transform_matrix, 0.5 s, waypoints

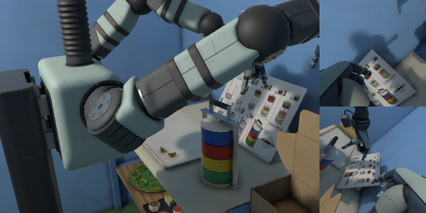R 602 -250 418, 5 16 -99, 31 93 17, 61, tips 13 -11 103, 13 89 104, 5 37 62, -8 34 55. L 580 -29 328, 10 4 -99, -98 -16 -11, 60, tips 12 10 103, 13 -89 104, 5 -37 62, -8 -33 55. Base. Camera -83 -777 654, 38 85 -36, 90 -43 -6
right matrix: -0.948 0.313 0.052 0.602 0.318 0.935 0.159 -0.250 0.001 0.167 -0.986 0.418; gripper: 0.061; thumb: 0.013 -0.011 0.103; index: 0.013 0.089 0.104; middle: 0.005 0.037 0.062; ring: -0.008 0.034 0.055
left matrix: 0.165 -0.981 0.104 0.580 -0.986 -0.161 0.041 -0.029 -0.024 -0.109 -0.994 0.328; gripper: 0.060; thumb: 0.012 0.010 0.103; index: 0.013 -0.089 0.104; middle: 0.005 -0.037 0.062; ring: -0.008 -0.033 0.055
base: 0.000 0.000 0.000

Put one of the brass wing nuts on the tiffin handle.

right matrix: -0.948 0.313 0.057 0.597 0.318 0.935 0.155 -0.246 -0.005 0.165 -0.986 0.420; thumb: 0.013 -0.010 0.103; index: 0.014 0.089 0.104; middle: 0.005 0.036 0.063
left matrix: 0.165 -0.980 0.108 0.575 -0.986 -0.162 0.038 -0.025 -0.020 -0.113 -0.993 0.331; index: 0.013 -0.089 0.103; middle: 0.006 -0.037 0.063; ring: -0.008 -0.034 0.056
base: -0.001 0.001 -0.001
